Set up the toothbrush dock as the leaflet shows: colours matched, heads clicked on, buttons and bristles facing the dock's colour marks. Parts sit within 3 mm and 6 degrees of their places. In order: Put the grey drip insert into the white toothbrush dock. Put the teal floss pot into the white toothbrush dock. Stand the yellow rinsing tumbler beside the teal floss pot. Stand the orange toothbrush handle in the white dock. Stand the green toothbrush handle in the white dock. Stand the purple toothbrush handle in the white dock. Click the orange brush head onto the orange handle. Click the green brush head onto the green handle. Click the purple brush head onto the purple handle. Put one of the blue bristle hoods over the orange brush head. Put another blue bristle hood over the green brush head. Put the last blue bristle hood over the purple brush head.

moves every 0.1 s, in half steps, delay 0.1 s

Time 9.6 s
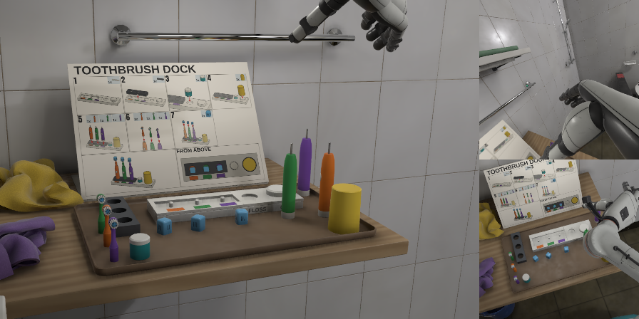C514 R543506511465561571586490551136t521485675i530648677m506649678r482650673l460647646e622479384

hold
Ri499500500m500498500
Ri497500500m500473498r500485502l500497502
Ri494500500m501437479r501441491l502469509
Ri493500499m502422446r502416458l509424494
Rm503443439r503428424l511413455
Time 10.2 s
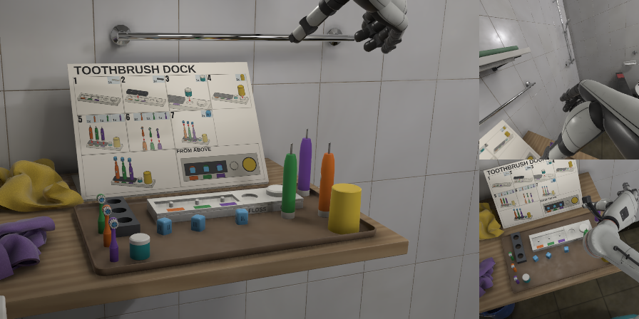C514 R543506511465561571586490551119t521485675i525648677m506601667r483609671l461628653e622479384

Rm502476456r501466433l506444432
Rr501494464l502484451
Rm500498491l501501480
Ri499501500m500500493r501501497l501501493
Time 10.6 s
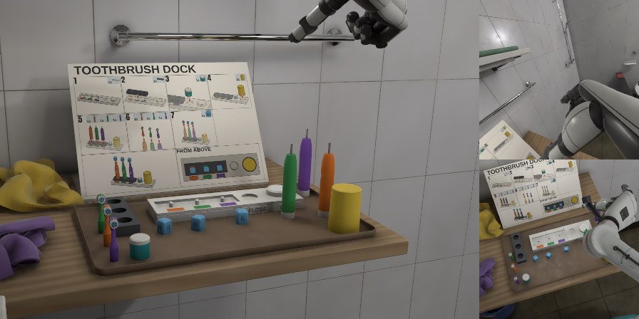C514 R543506511465561571586490551097t521484675i522643678m509561611r485557595l469554590e622479384

R493508500497496498500t500506501i499496500l501501495
R481520499492492494500t500511501i500490500
R471528500488488492500t500513501i500488500
R465532498486486493500t500513500i500489500
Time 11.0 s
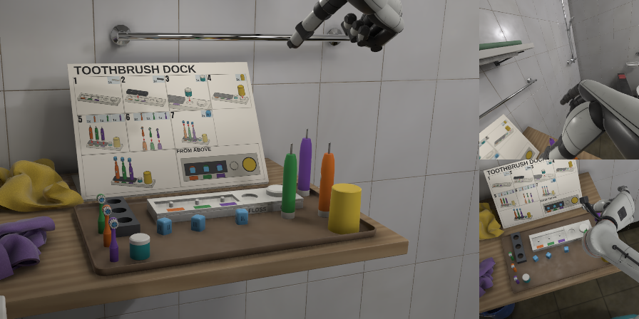C514 R540509510464565567583490554085t522493676i521635678m509562606r486557594l470555585e621478385

R461536498484482492500t500512500i500488500
R457538496484480492500t500513500i500488500
R457540493484480492500t500513500i500491500
R451542491482478491500t500516500i501487500m500500498r500500498l500500498
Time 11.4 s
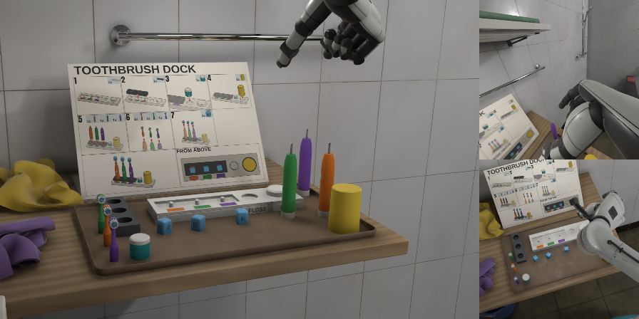C514 R529519508461576552574492567059t522511677i521619678m509562605r486557594l470555585e616477388

R447544489482474491500t499500500i500498500m501500500r500500501l500500499
R446544488483472493500t500501500i500499500m500500501r500500501
R444544487483472493500t500497500i499505500m500500501
R441544484483470493500
